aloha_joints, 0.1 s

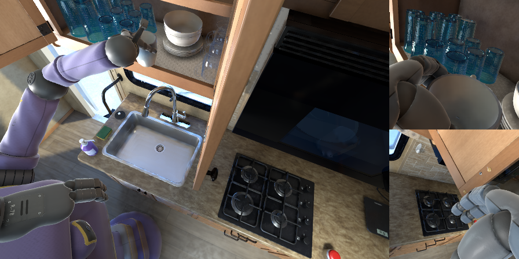R joints 139 0 -67 82 -81 115 -94, 284 47 784, 0 0 -100, 100 0 0, 83, tips 17 -11 104, 26 92 107, 7 92 107. L joints 129 41 -98 69 45 -116 137, 535 490 784, 67 39 -63, 50 -86 0, 79, tips 17 5 105, 26 -90 105, 7 -90 105. Torso joints 606. Camera 454 -79 1165, 26 44 -86, 92 -39 7
[2.256, 0.713, -1.716, 1.202, 0.783, -2.018, 2.388, 0.96, 0.017, 0.005, 0.105, 0.026, -0.090, 0.105, 0.007, -0.090, 0.105, 2.432, 0.005, -1.161, 1.426, -1.414, 2.000, -1.646, 1.00, 0.017, -0.011, 0.104, 0.026, 0.092, 0.107, 0.007, 0.092, 0.107, 0.606]

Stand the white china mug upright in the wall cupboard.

[2.209, 0.615, -1.739, 0.953, 0.735, -1.951, 2.370, 0.78, 0.020, -0.021, 0.106, 0.026, -0.070, 0.106, 0.007, -0.075, 0.106, 2.432, 0.005, -1.161, 1.424, -1.413, 2.000, -1.646, 1.00, 0.017, -0.011, 0.104, 0.026, 0.092, 0.107, 0.007, 0.092, 0.107, 0.606]
